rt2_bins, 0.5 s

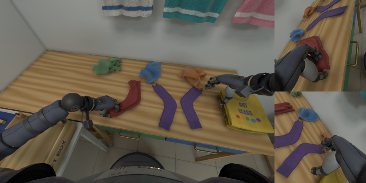R 397 -335 953, 0 0 -100, 97 26 0, 72, tips 15 3 125, 21 90 125, 4 90 125, -12 91 122, -27 93 108. L 383 139 799, 2 -5 -100, -52 85 -5, 42, tips 15 -18 124, 21 -75 125, 4 -75 125, -13 -76 122, -27 -78 109. Base. Head 0 54. Camera 123 0 1357, 58 0 -81, 0 -100 0

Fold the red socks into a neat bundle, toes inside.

0 128 128 128 128 128 128 65 128 128 128 128 128 128 128 128 128 128 128 128 128 128 128 128 128 125 128 128 128 144 128 128 128 128 128 128 128 128 128 128 128 128 128 128 128 128 128 128 128 128
